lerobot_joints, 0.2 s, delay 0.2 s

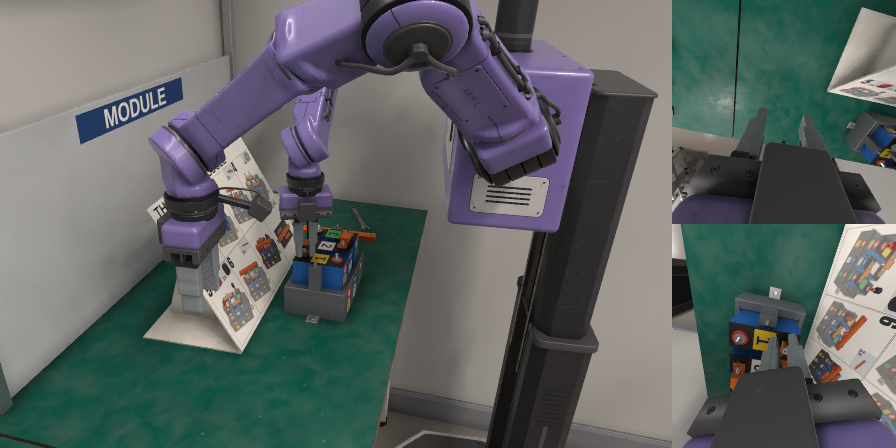R joints 119 -3 51 104 -48 -56 -7, 378 45 937, 0 0 -100, 95 31 0, 13. L joints 149 43 11 110 -39 -63 43, 466 337 1013, 0 0 -100, -3 -100 0, 46. Torso joints 821. Base. Camera 195 943 1435, 12 -89 -44, -99 -15 3
{"right_j1.pos": 118.7, "right_j2.pos": -2.5, "right_j3.pos": 50.9, "right_j4.pos": 103.6, "right_j5.pos": -48.4, "right_j6.pos": -56.5, "right_j7.pos": -7.4, "right_grip.pos": 14, "left_j1.pos": 148.9, "left_j2.pos": 43.4, "left_j3.pos": 10.8, "left_j4.pos": 110.2, "left_j5.pos": -39.3, "left_j6.pos": -63.4, "left_j7.pos": 42.6, "left_grip.pos": 49, "t1.pos": 820.9, "forward.pos": 0.0, "left.pos": 0.0, "turn_left.pos": 0.0}

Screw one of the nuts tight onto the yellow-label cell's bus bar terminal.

{"right_j1.pos": 113.7, "right_j2.pos": 1.7, "right_j3.pos": 55.3, "right_j4.pos": 104.6, "right_j5.pos": -54.1, "right_j6.pos": -62.7, "right_j7.pos": -34.0, "right_grip.pos": 14, "left_j1.pos": 148.9, "left_j2.pos": 43.4, "left_j3.pos": 10.9, "left_j4.pos": 110.1, "left_j5.pos": -39.3, "left_j6.pos": -63.5, "left_j7.pos": 42.5, "left_grip.pos": 49, "t1.pos": 820.6, "forward.pos": 0.1, "left.pos": 0.0, "turn_left.pos": 0.0}
